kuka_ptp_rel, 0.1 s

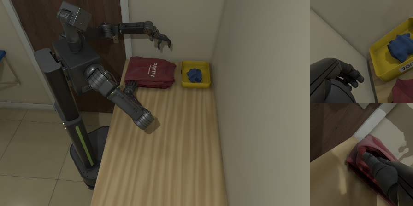R joints 33 51 -91 128 -15 -39 63, 327 -38 7, 21 23 -95, 63 71 31, 25, tips 46 87 63, 22 121 81, 4 129 85, -15 122 81, -33 101 74. L joints 74 20 -69 67 56 -57 20, 690 50 197, 9 -4 -99, -89 44 -10, 61, tips 13 -2 104, 18 -76 106, 3 -76 105, -11 -77 103, -23 -78 91. Torso joints 748. Base. Camera -215 -1098 1265, 38 53 -76, 82 -58 1

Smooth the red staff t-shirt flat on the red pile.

R: PTP_REL {A1 0.28, A2 -0.54, A3 0.02, A4 -0.43, A5 0.42, A6 -0.09, A7 -0.16}
R: GRIP(24.7)
